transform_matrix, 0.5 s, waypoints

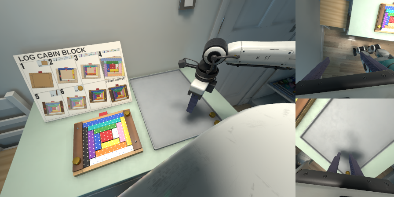R 317 -405 79, 1 0 -100, 35 -94 0, 35. L 260 402 307, 0 0 -100, 0 -100 0, 128. Base. Head -34 48. Camera 135 -44 524, 55 -38 -74, -56 -83 0
right matrix: 0.936 0.352 0.005 0.317 0.352 -0.936 0.002 -0.405 0.005 0.000 -1.000 0.079; gripper: 0.035
left matrix: 1.000 0.002 0.002 0.260 0.002 -1.000 -0.001 0.402 0.002 0.001 -1.000 0.307; gripper: 0.128
base: 0.000 0.000 0.000
head: -0.600 0.837

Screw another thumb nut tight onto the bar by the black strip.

right matrix: 0.576 0.817 0.002 0.274 0.817 -0.576 -0.004 -0.470 -0.002 0.004 -1.000 0.078
head: -0.598 0.837
